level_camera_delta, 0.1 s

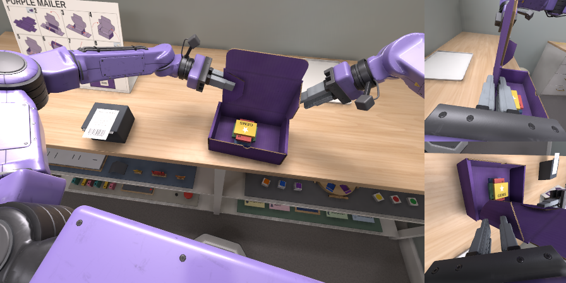R 261 429 391, -63 76 14, -76 -64 6, 21. L 55 434 463, 95 24 -20, -22 7 -97, 10. Base. Head 16 59. Camera 1466, 0 86 51, 100 0 0

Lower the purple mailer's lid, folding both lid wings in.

R491507493500499502479 L501503494511496499490 B500500500 E500500
